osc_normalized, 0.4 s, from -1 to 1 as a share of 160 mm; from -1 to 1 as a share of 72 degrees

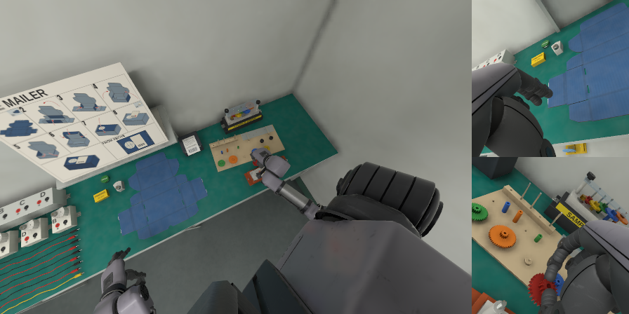R 306 -328 920, 1 -1 -100, 94 -34 1, 2, tips 16 33 108, 22 56 110, 5 44 63, -12 42 56, -28 39 51. L 382 347 1005, 0 0 -100, -100 0 0, 96, tips 15 12 123, 26 -105 124, 5 -106 125, -16 -106 122, -40 -102 103. Base. Camera 198 -41 1728, 24 -27 -93, -74 -67 0

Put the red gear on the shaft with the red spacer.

[-0.207, 0.009, -0.013, 0.005, 0.003, -0.030, 1.00, 0.000, 0.000, 0.000, 0.000, 0.000, 0.000, 0.000, 0.000, 0.000, 0.000, 0.000, 0.000, 0.000, 0.000, 0.000, 0.000, 0.000, 0.000, 0.000, 0.000, 0.000, -1.00, 0.000, 0.000, 0.000, 0.000, 0.000, 0.000, 0.000, 0.000, 0.000, 0.000, 0.000, 0.000, 0.000, 0.000, 0.000, 0.000, 0.000, 0.000]
